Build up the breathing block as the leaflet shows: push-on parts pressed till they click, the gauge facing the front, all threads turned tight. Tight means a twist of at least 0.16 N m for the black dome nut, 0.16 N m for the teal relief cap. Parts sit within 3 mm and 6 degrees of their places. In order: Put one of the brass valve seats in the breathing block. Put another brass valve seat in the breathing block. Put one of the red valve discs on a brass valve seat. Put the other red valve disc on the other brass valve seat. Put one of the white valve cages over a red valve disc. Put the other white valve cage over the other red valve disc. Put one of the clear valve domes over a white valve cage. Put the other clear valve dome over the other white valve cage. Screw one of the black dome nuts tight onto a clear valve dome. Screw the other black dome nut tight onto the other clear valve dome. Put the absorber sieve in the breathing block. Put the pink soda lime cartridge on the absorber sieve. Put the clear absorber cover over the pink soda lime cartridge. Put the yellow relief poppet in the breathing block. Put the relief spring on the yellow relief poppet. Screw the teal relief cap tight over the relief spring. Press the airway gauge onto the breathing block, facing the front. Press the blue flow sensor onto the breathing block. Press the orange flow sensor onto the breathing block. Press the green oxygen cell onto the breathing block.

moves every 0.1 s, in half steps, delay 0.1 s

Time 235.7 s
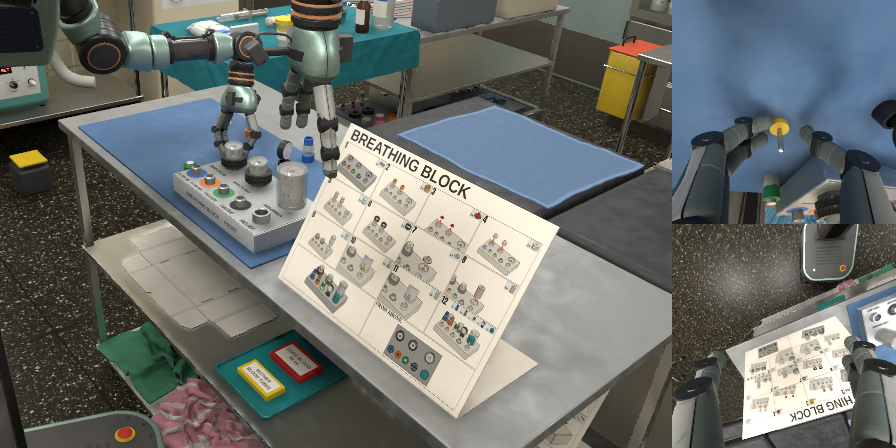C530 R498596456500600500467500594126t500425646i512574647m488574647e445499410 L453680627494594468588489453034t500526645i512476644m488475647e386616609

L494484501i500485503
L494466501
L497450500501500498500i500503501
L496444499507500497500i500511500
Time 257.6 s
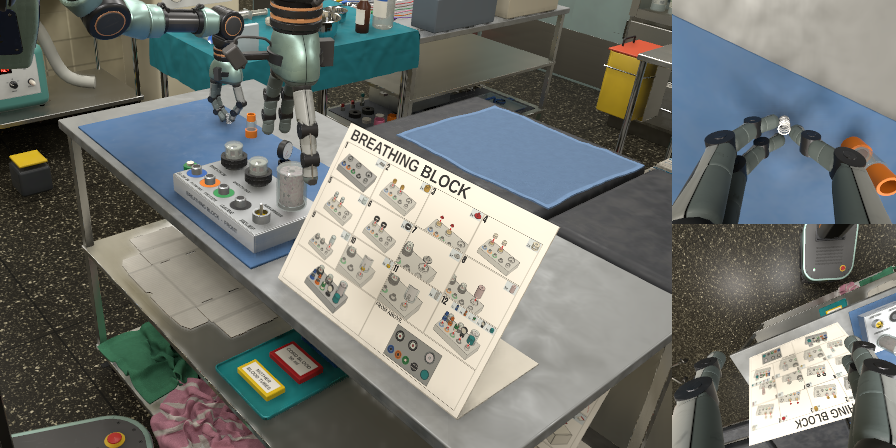C530 R492596451500600500467500594126t500425646i512574647m488574647e438500405 L443679676500600500587500451006t500514645i512487646m488494646e385602623

hold
L497496498i500505499
hold
Li500506498
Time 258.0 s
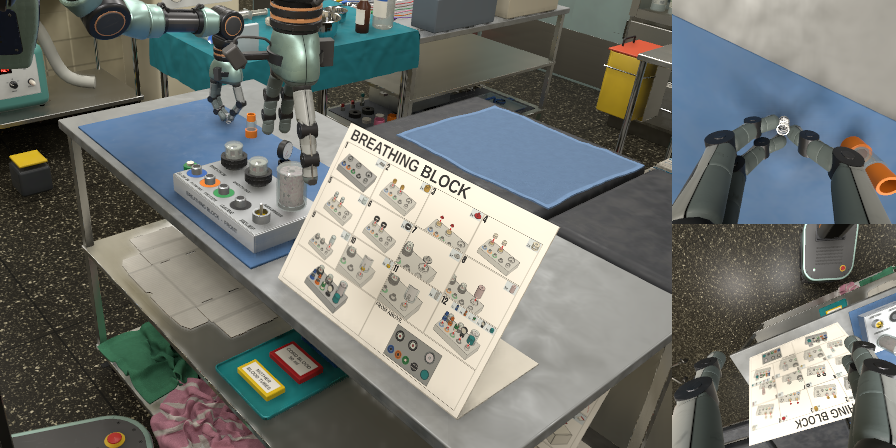C530 R492596451500600500467500594126t500425646i512574647m488574647e438500405 L443679676500600500587500451003t500512644i512486647m488496645e385602623

L498498499i500507498
hold
L498486499
L498464499
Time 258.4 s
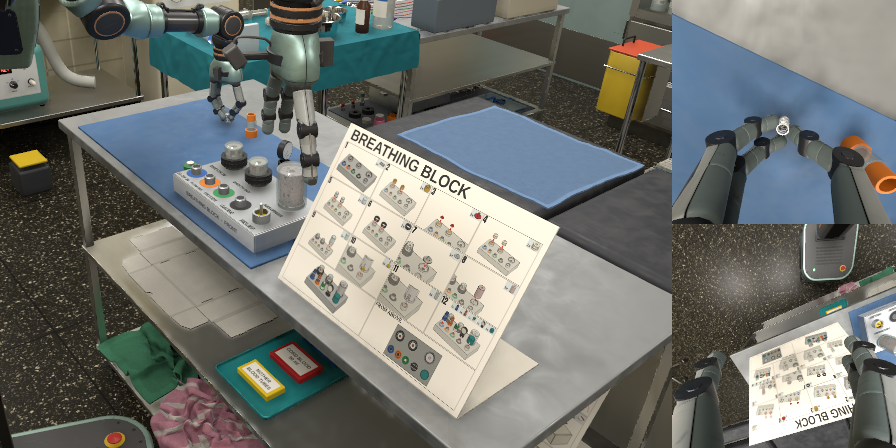C530 R492596451500600500467500594126t500425646i512574647m488574647e438500405 L443678676500600500587500451003t500512644i512487647m488496645e385602623

L498442499
L497426498
L497422498
L497432501
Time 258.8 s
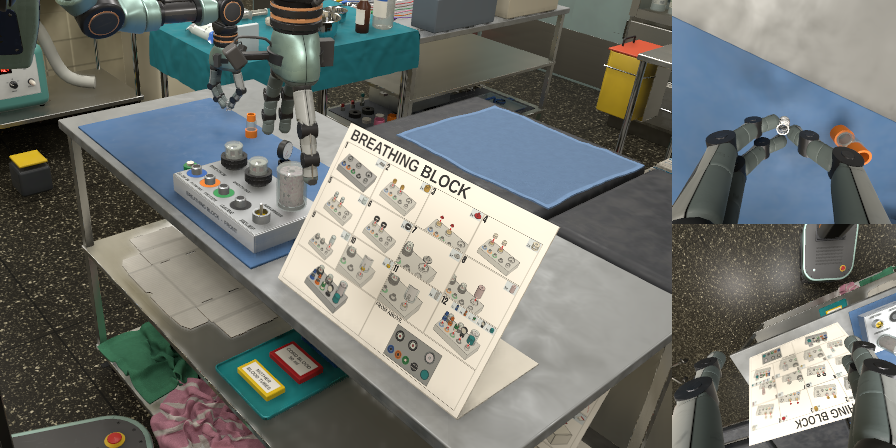C530 R492596451500600500467500594126t500425646i512574647m488574647e438500405 L443666676500600501587500451003t500512644i512487647m488496645e380602626

L498454499
hold
L498494499
hold
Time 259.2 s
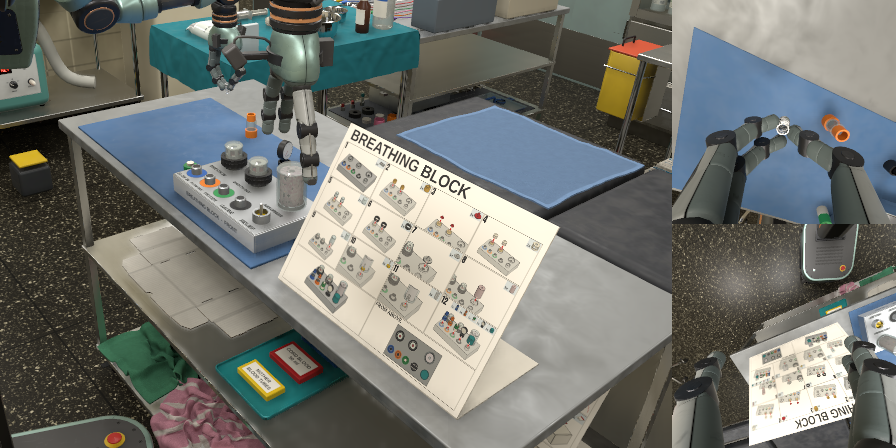C530 R492596451500600500467500594126t500425646i512574647m488574647e438500405 L442658676500600500587500451003t500512644i512487647m488496645e379600627

hold
B501498500
B503492500
B506482500
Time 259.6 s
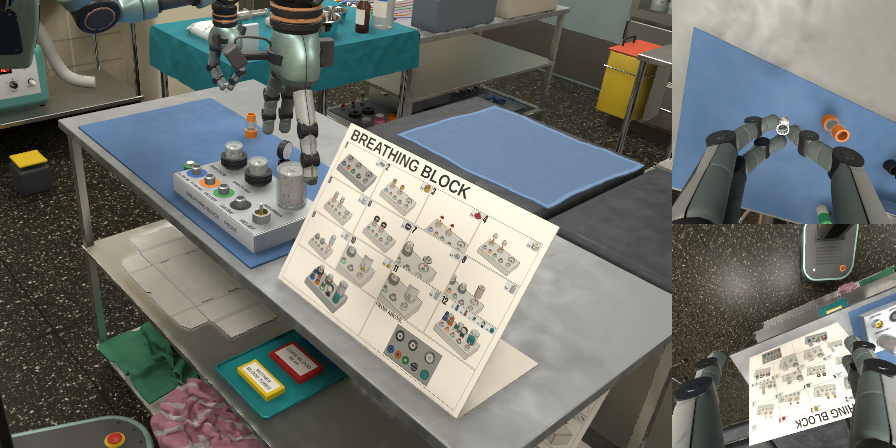C530 R492596451500600500467500594126t500425646i512574647m488574647e439500404 L443658675500600500587500451003t500512644i512487647m488496645e380600626

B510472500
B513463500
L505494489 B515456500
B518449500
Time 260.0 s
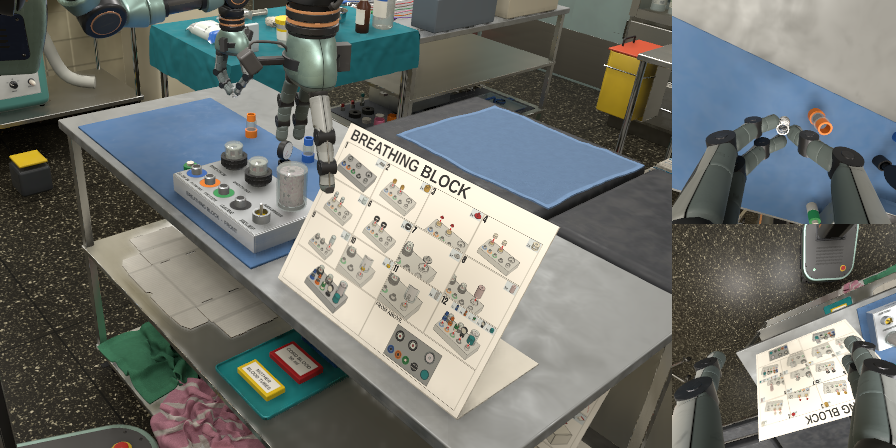C530 R500596441500600500467500594126t500425646i512574647m488574647e449500392 L451658665500600500587500451003t500512644i512487647m488496645e390600614

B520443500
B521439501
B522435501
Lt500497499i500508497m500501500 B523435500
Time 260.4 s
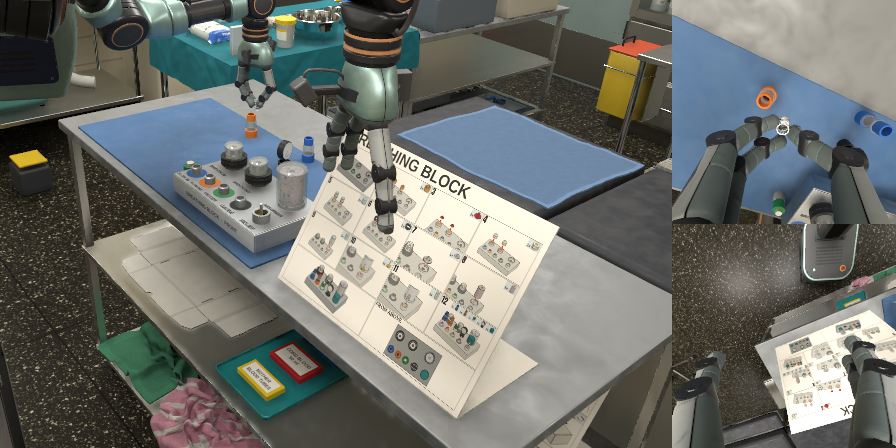C530 R517596420500600500467500594126t500425646i512574647m488574647e466499371 L467659645500600500587500451003t500511644i512488647m488496645e406600593

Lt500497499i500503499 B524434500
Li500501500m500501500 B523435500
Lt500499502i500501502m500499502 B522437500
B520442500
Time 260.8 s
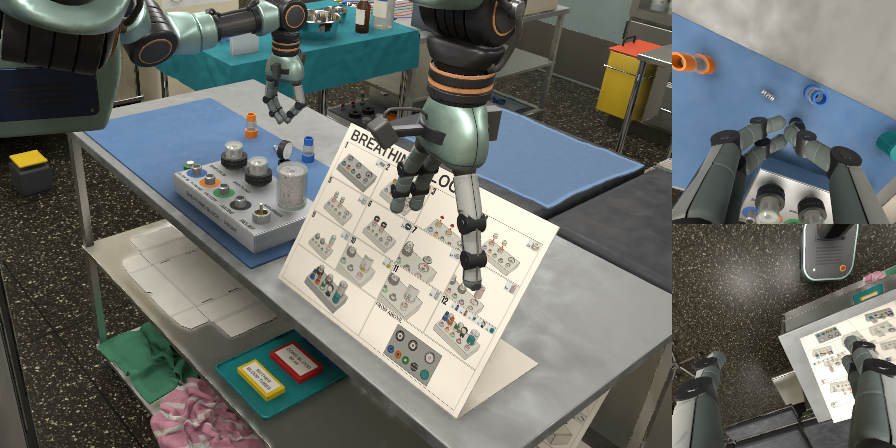C530 R536596396500600500467500594126t500425646i512574647m488574647e484500348 L486658621500600500587500451000t500508643i512493645m488497645e424600570

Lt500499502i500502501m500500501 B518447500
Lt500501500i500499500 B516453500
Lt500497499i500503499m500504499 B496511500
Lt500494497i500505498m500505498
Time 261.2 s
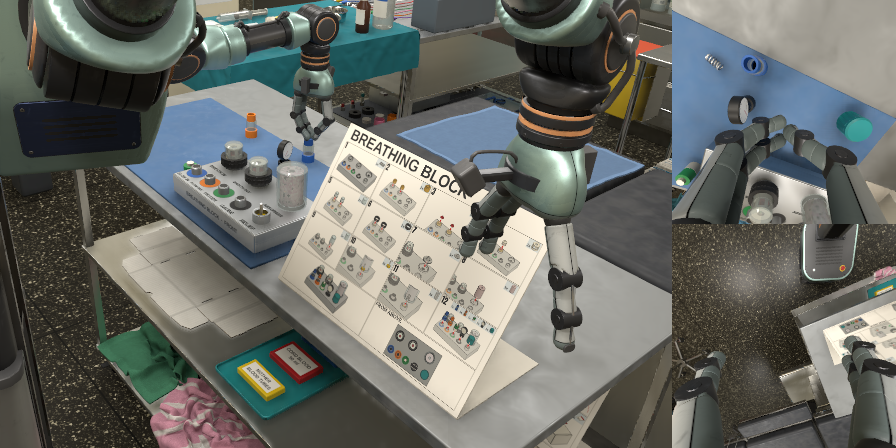C530 R549596380500600500467500594126t500425646i512574647m488574647e495500334 L499658604500600500587500451000t500508645i512494646m488496647e435600556

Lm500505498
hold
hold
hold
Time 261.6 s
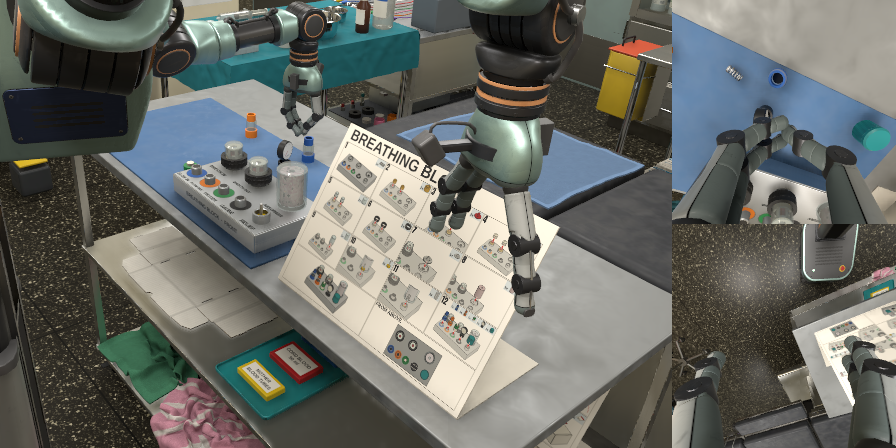C530 R537592394502600497467503594126t500425646i512574647m488574647e489499342 L488661618501600498587498451000t500506644i512497645m488497646e428600564

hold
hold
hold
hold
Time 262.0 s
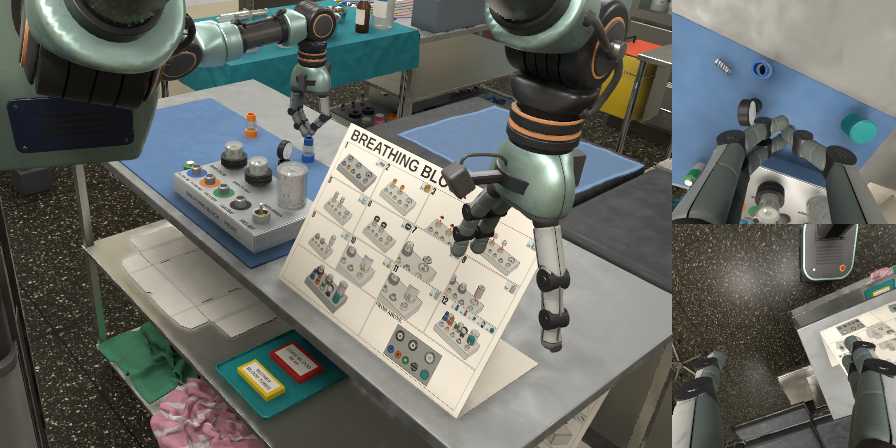C530 R546598383499600501467498595126t500425646i512574647m488574647e490500340 L496657608499600501587501451000t500506644i512497645m488498646e430600562

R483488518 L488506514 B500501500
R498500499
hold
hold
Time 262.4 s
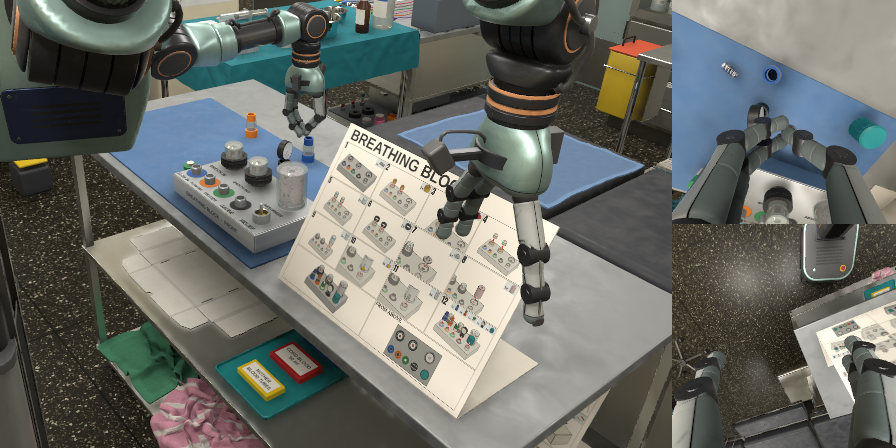C530 R542595388500600499467501594126t500425646i512574647m488574647e490500341 L493659612500600500587499451000t500506644i512497645m488498646e431600562

hold
Lt500499500i500499500m500501500 B500501500
Li500499500 B503510501
Li500500501 B507524501
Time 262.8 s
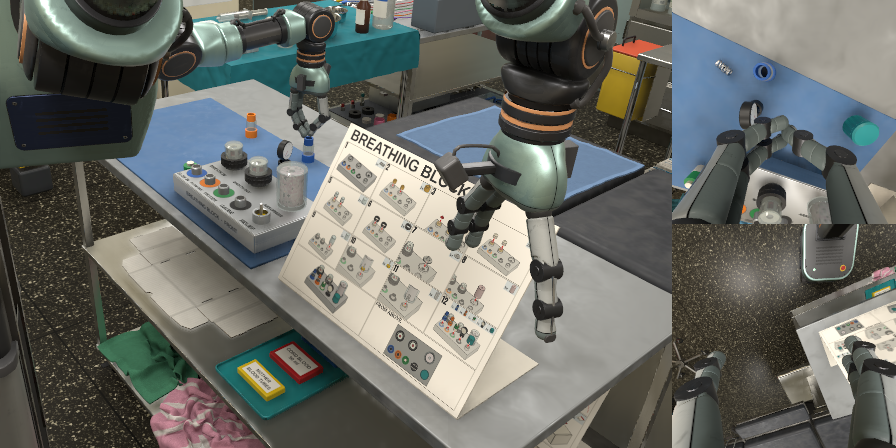C530 R544596386500600500467500594126t500425646i512574647m488574647e490500342 L495658610500600500587500451000t500506645i512496646m488497646e430601563

Li500501500 B510535501
B509533501
Lt500498499 B506520501
hold
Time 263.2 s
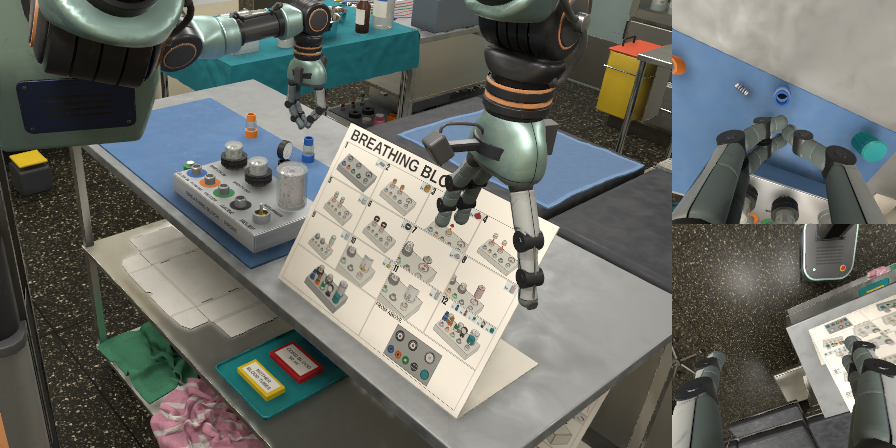C530 R543596399500600500467500594126t500425646i512574647m488574647e490499354 L493659624500600500587500451000t500506645i512496646m488497647e430600575

L496484481
hold
hold
hold
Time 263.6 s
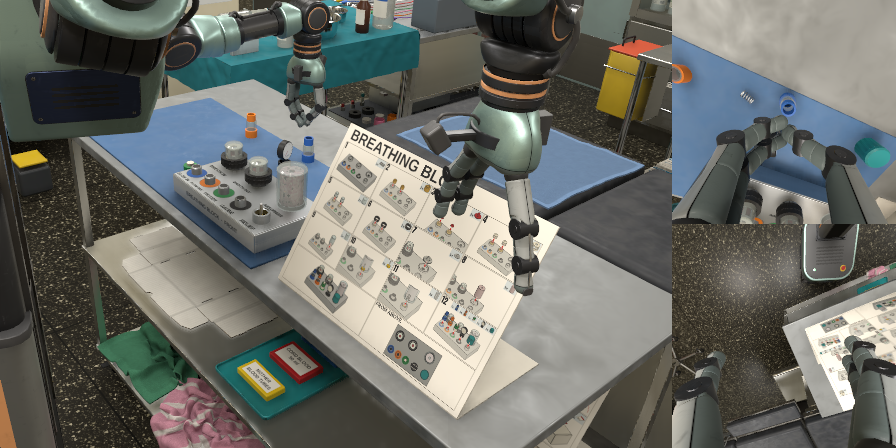C530 R543597399500600501467499594126t500425646i512574647m488574647e489500354 L493657623500600501587500451000t500506645i512496646m488497647e429601576

hold
hold
hold
hold
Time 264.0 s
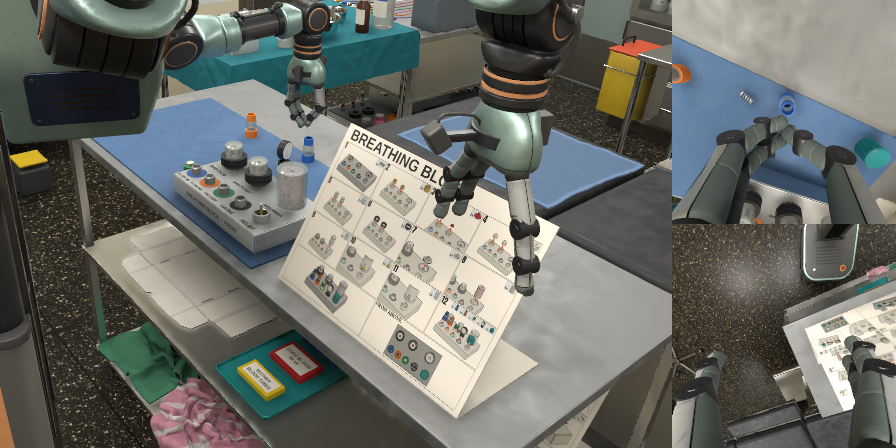C530 R543596402500600499467501594126t500425646i512574647m488574647e490500355 L493659626500600500587500451000t500506645i512496646m488497647e429600576

hold
L485496507502496501500
L472500527502488501500t500502500i500497500m500497500
L462502537503478499500t500509501i500490501m500489500
